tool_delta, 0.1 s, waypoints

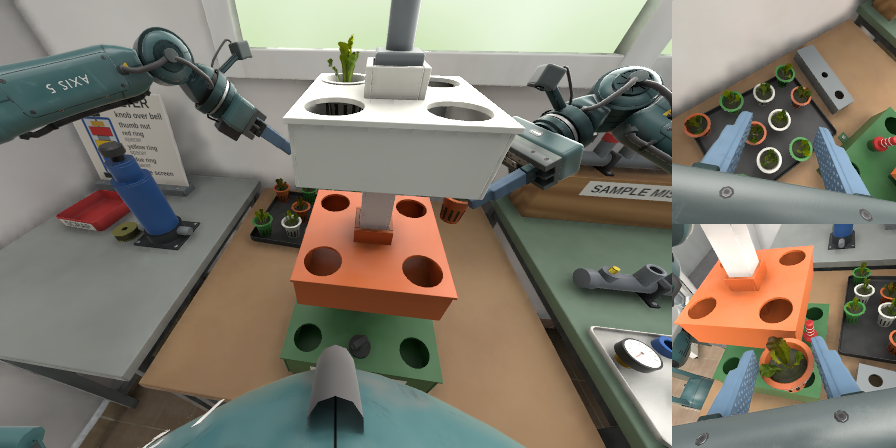R 195 200 302, -83 53 -18, -21 0 98, 53. L -115 199 471, 58 72 38, 55 0 -84, 61. Base. Head 0 42. Camera 466, 0 67 74, 100 0 0

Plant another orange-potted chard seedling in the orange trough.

R532464488505500497499 L482465529514503487500 B500500500 E500495
